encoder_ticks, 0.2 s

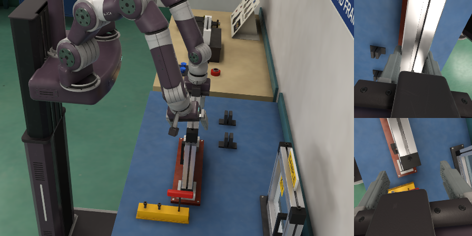R joints 25 25 28 105 -118 -38 15, 433 -231 349, 25 48 -84, 97 -14 21, 94. L joints -32 46 13 87 -1 34 -59, 444 -47 297, 0 1 -100, -100 1 0, 40. Torso joints 901. Base. Camera 424 -1462 1191, -2 83 -55, 100 7 6
2335,2335,2363,3244,700,1615,2214,94,1688,2569,2200,3035,2042,2437,1380,40,901,0,0,2048

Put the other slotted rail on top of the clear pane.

2335,2335,2364,3245,701,1615,2213,94,1689,2573,2203,3035,2042,2431,1379,30,901,0,0,2048
